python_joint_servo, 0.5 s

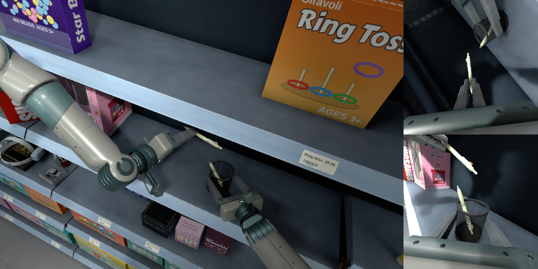R joints -67 118 38 104 67 19 -158, 710 -292 53, 68 68 -26, 71 -71 0, 79. L joints 123 -5 -116 108 -146 77 6, 678 -180 228, 95 -24 -22, -8 48 -87, 9. Torso joints 874. Camera 171 -382 752, 69 22 -69, 40 -91 11
right.servo_j([-1.164, 2.058, 0.666, 1.823, 1.178, 0.334, -2.750])
right.gripper.move(0.079)
left.servo_j([2.151, -0.079, -2.020, 1.890, -2.546, 1.337, 0.099])
left.gripper.move(0.009)
torso.move(0.874)

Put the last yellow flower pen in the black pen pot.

right.servo_j([-1.168, 2.059, 0.667, 1.821, 1.181, 0.334, -2.750])
right.gripper.move(0.071)
left.servo_j([2.283, -0.232, -2.131, 1.801, -2.566, 1.068, -0.609])
left.gripper.move(0.000)
